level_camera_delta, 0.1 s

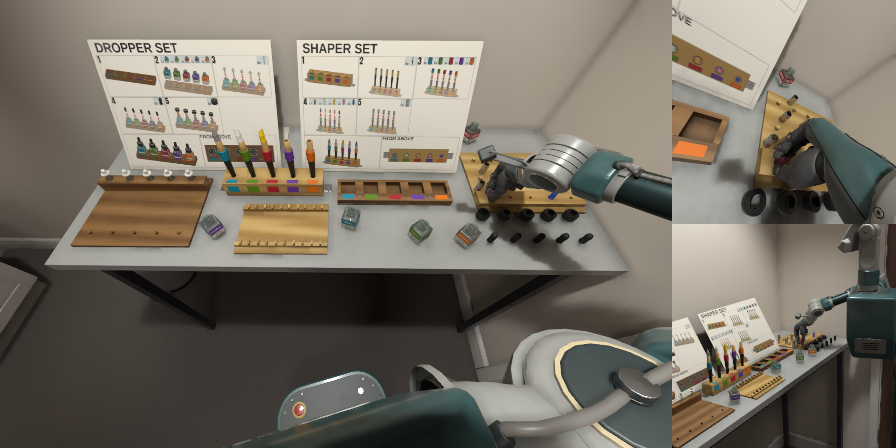R 381 501 420, 0 100 0, 36 0 93, 5, tips 15 36 125, 24 56 126, 6 56 126, -10 40 66, -21 39 60. Base. Camera 536, 0 83 55, 100 0 0

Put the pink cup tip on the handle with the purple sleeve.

R500501500500500500495t501509497i499497498m500497498r500500497l501500497 B500500500
